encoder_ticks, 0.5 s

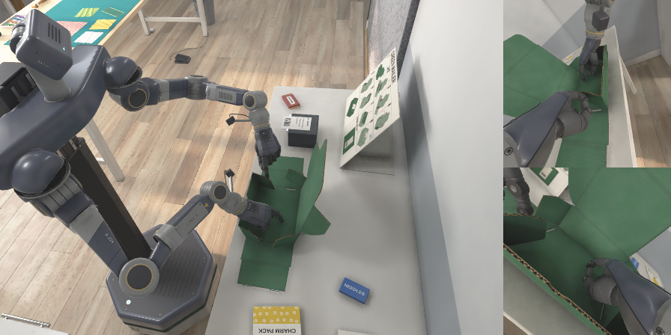R joints 23 60 -87 88 25 -69 62, 551 -15 5, 6 2 -100, 99 15 6, 0, tips 33 78 94, 29 111 121, 5 40 63, -10 37 59, -22 38 55. L joints 58 63 -78 84 90 -66 -44, 525 200 56, 4 -8 -100, -48 88 -9, 0, tips 33 -78 95, 29 -109 122, 6 -40 64, -10 -37 59, -22 -37 55. Torso joints 519. Base. Camera 726 -608 973, -20 64 -74, 97 21 -8
2306,2727,1059,3044,2332,1266,2750,0,33,78,94,29,111,121,5,40,63,-10,37,59,-22,38,55,2705,2770,1161,3002,3076,1295,1543,0,33,-78,95,29,-109,122,6,-40,64,-10,-37,59,-22,-37,55,519,0,0,2048

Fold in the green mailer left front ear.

2291,2731,1061,3017,2372,1254,2729,0,33,78,94,27,91,126,5,40,63,-10,37,59,-21,38,55,2723,2774,1167,2986,3095,1281,1509,0,32,-77,95,29,-111,120,6,-40,64,-10,-37,59,-22,-38,55,517,0,0,2048
